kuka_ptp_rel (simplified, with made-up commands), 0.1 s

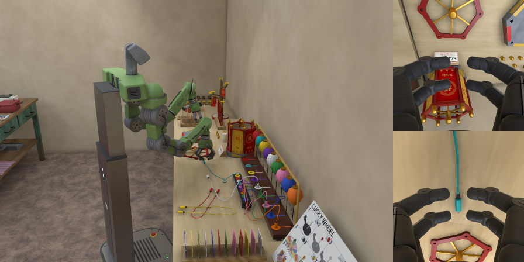R joints -28 7 41 60 126 140 -15, 497 27 36, 0 0 -100, -98 17 0, 21, tips 19 -18 131, 18 19 131, -18 19 131, -18 -19 131. L joints 6 -1 71 66 106 163 -10, 562 248 233, 29 3 -96, 33 94 13, 21, tips 19 18 131, 18 -18 131, -18 -19 131, -18 19 131. Torso joints 650. Base. Camera -488 -1856 1019, 41 84 -34, 90 -44 0

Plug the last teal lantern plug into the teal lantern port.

R: PTP_REL {A1 0.00, A2 0.35, A3 -0.98, A4 0.11, A5 0.73, A6 -1.00, A7 0.73}
R: GRIP(21.1)
